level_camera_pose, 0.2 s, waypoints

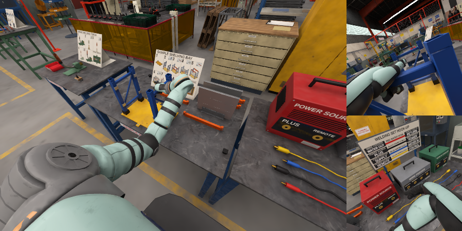R 475 139 26, -31 57 76, 93 34 12, 81, tips 13 -10 103, 18 89 104, 3 90 105. L -96 435 559, -20 88 42, 94 30 -18, 0, tips 54 -80 67, 18 -33 58, 4 -37 44. Base. Head 32 43. Camera 1403, -4 74 67, 100 5 0
R619535257469557576593534512081t500500500i500500500m500500500 L476609390480588542594530482000t500500500i500500500m500500500 B500500500 E500500

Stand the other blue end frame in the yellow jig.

R619535256469557576593534513081 L476609389480588543594530482000i500500493m500496500
